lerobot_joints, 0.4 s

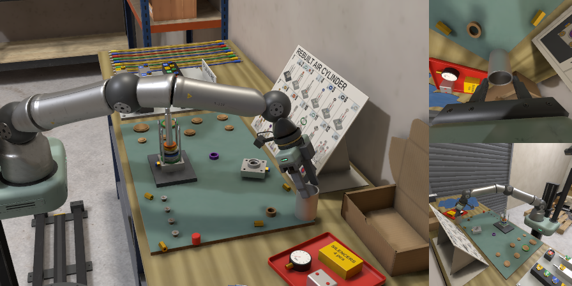R joints 38 64 31 40 -42 57 -149, 740 -412 958, 33 -33 -88, 71 71 0, 54. Torso joints 488. Base. Camera 242 -1351 1667, 23 84 -49, 96 -27 -1
{"j1.pos": 38.4, "j2.pos": 63.8, "j3.pos": 31.3, "j4.pos": 39.6, "j5.pos": -42.3, "j6.pos": 56.9, "j7.pos": -148.6, "grip.pos": 49, "t1.pos": 487.6, "forward.pos": 0.0, "left.pos": 0.0, "turn_left.pos": 0.0}

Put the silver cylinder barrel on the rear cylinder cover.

{"j1.pos": 38.3, "j2.pos": 60.7, "j3.pos": 31.3, "j4.pos": 40.2, "j5.pos": -41.5, "j6.pos": 59.6, "j7.pos": -147.9, "grip.pos": 47, "t1.pos": 487.7, "forward.pos": 0.0, "left.pos": 0.0, "turn_left.pos": 0.0}
